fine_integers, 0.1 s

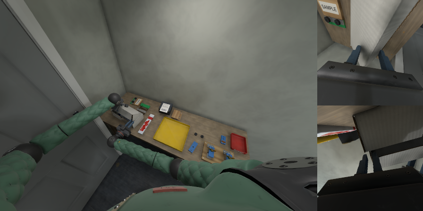R 709 94 97, 74 -68 -4, 68 74 3, 15. L 860 189 146, 43 9 -90, -71 64 -28, 53. Base. Head -13 46. Camera 142 -13 865, 67 -16 -73, -22 -97 0
70911,9378,9720,6184,15177,-5488,1497,86006,18941,14596,-11614,24370,-1521,5262,0,0,0,-2268,8041

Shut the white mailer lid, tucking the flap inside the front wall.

68947,9987,12006,5011,15673,-5840,2840,86275,18526,14085,-11559,24389,-1740,5060,8,-11,1,-2261,8037
